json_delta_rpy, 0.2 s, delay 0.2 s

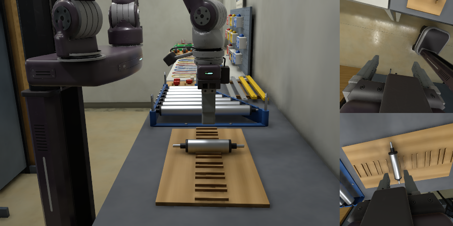R 421 -305 100, 0 0 -100, 12 -99 0, 40. L -29 559 170, 0 0 -100, 13 -99 0, 94. Base. Camera 489 -1042 325, -20 94 -28, 98 20 -3

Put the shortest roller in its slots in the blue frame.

{"right": {"position": {"x": -0.7, "y": 0.2, "z": -7.3}}}
